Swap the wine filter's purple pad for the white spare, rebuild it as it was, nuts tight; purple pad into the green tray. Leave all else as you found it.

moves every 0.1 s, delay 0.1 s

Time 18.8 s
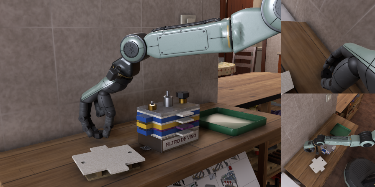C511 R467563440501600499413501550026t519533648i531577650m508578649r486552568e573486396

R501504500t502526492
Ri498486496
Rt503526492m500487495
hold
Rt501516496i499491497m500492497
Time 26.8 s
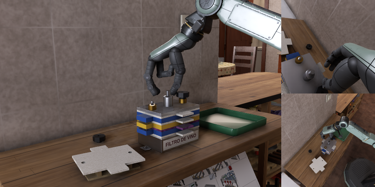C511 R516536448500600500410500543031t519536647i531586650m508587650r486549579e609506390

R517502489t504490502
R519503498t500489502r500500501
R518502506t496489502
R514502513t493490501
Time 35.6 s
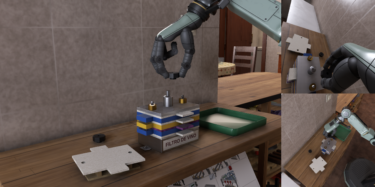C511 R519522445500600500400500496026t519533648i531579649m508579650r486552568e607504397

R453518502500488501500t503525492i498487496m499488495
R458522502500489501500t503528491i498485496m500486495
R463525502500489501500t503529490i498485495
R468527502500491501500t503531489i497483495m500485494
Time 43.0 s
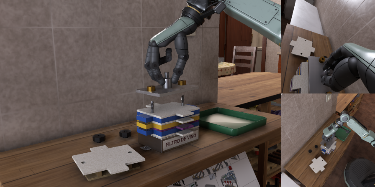C511 R516524439500600500400500495015t520540648i531573650m508575650r487549570e606503395

R489508546t503526490i498486495r500501498
R489512547
R490516545m500486494r500502499
R491521541t502526490i497487495
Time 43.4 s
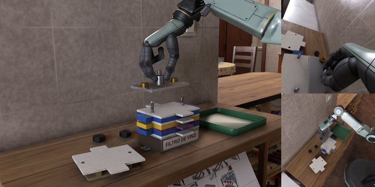C511 R512527458501600499400500495015t520539648i531573650m507574650r486551568e599497407

R492528535
R493536529
R495542521
R496544516501501501500
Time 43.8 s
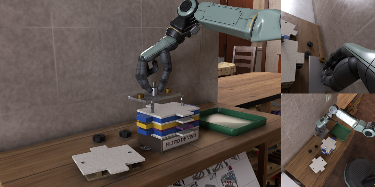C511 R509540474501600499400501495015t520539648i531574650m507574650r486552567e595490417

R498540511
R499531505
R500522502
R500514500
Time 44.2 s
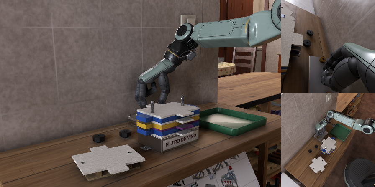C511 R508557479500600499400500496015t520539648i531574650m507574650r486552567e592485421

R500506499
hold
hold
R500499500
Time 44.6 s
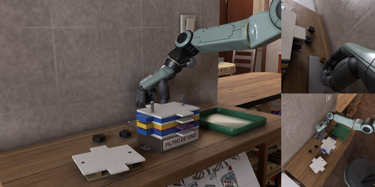C511 R508562480500600500400500496015t520539648i531573649m507574650r486552567e592485422

hold
hold
R500500500t500514496i499493498m500493497
Rt501500500i500499500m500499500
Rt500499500i500501500m500501500
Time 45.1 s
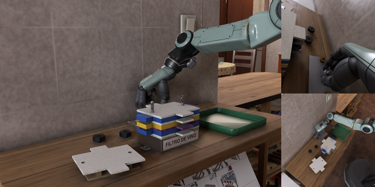C511 R508562480500600500400500496016t520539648i531573650m507574650r486552567e592485422

hold
Ri500501500m500501500
Rt500500499i500501500m500501500
Rt500495500i500505500m500505500r500500501
Rt500490500i499510500m501510500r500498505
Rt500489501i500511500m501510500r500499506
Rt500493500i500506500m501506500r500499506
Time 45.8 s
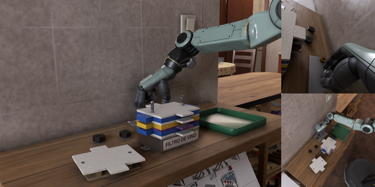C511 R508562480500600500400500496033t520530648i531582650m507583650r487551570e592484422

Rr500499506
Rr500498505
R500497500r500498505
R500492500t500500501
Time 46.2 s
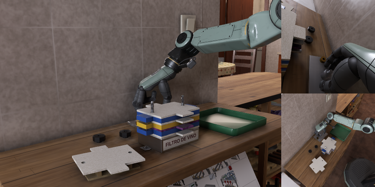C511 R508562480500600500400500496042t520526648i531586650m508587650r487550577e592484422

R500485500
R500478500
R500478500
R501484500
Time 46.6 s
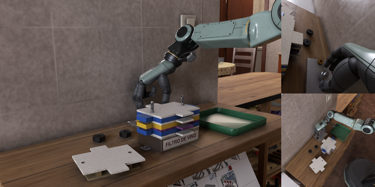C511 R508555480500600500400500496042t520526649i531586650m508587650r487548580e593486421

R501490500
R500496500
hold
hold
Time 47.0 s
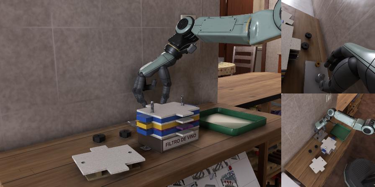C511 R508551480500600500400500496042t520526649i531586650m508587650r487548580e593487420

hold
Rt500498500i500504500
Rt499482502i500522499m500512500r500500506
Rt499457496i499542493m500534496r498511531
Rt500441483i497558480m498551488r496554554
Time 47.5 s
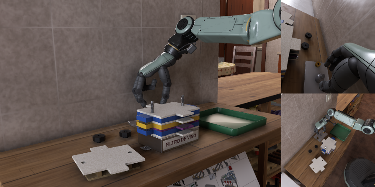C511 R508551480500600500400500496050t520521650i531593650m508589650r487548581e593486420

Rt500450477i496542481m497553479r494598538
Rt499471481m498533483r499589512
Rt500489489i499511492m499515490r502553490
Rt500496495i500507495m500507494r501524489
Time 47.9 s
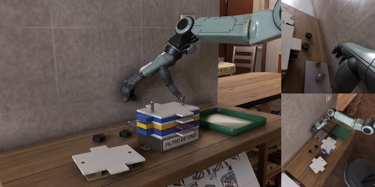C511 R509551479500600500400500495115t519458629i527649630m505650631r485637632e594487420

Rm500505497r498517491
R497494500500503500500t500504502i500496504m500497504r496506500
R498489494500506500500t500505504m500496505r495501502
R500483487500510500500t500505504i500495505m500495505r495499503
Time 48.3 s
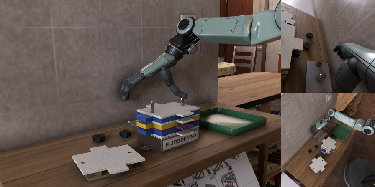C511 R509551478500600500400500496115t519457626i527654627m505654628r489649628e594488419

R504480480500514500500t500504506i500495505m500495505r497499502
R506478476500516500500t500504505i500495504m500495504
R507475472500518500500t500504504i500498501m500499500r500499501
R507474471500519500500t500505503i500497502m500498501
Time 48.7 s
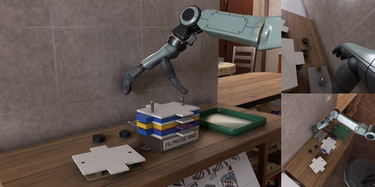C511 R509542471500600500401500515115t519463633i527647634m505647635r484647632e599496409

R507477470499518499500t501500500i500499501m500499501
R507482470499518499500t500501500i500499500m500499500
R507492470500519499500t500506504i500496502m500498501
R507502470500519499500t500500501i501500500m499500500
